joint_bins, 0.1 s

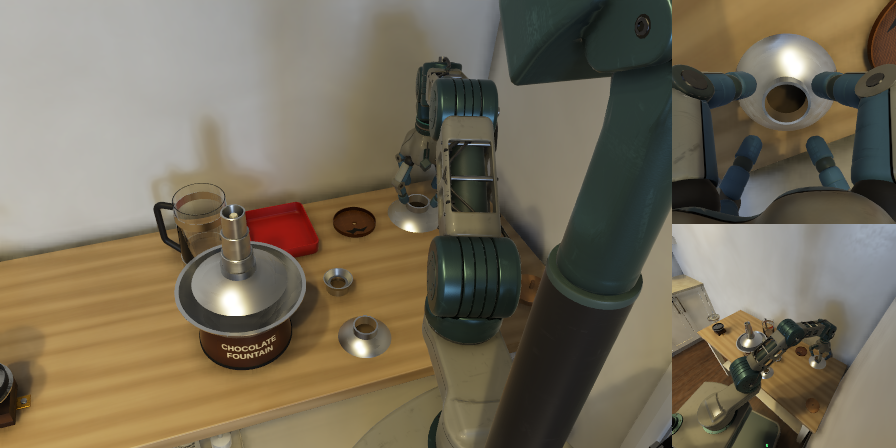R joints 27 8 53 64 0 63 -37, 622 -363 71, 0 0 -100, 100 4 0, 74, tips 0 -46 158, 46 0 157, 0 46 157, -46 0 158. Torso joints 592. Camera -185 433 914, 62 -44 -65, -56 -83 2

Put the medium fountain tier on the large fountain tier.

128 128 132 128 128 125 128 115 128 130 127 127 128 128 128 127 128 131 128 128 128
